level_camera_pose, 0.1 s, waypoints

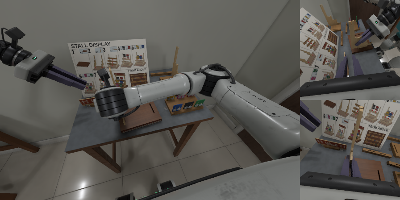R -147 347 330, -24 69 68, 94 0 33, 6. L -294 267 349, 69 71 16, 23 0 -97, 19. Base. Head -14 46. Camera 1239, 0 72 69, 100 0 0
R463587333476569568594500533006 L427567337569571516523500403019 B500500500 E500500

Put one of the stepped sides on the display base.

R463587332477570568595500533000 B501500500 E495499
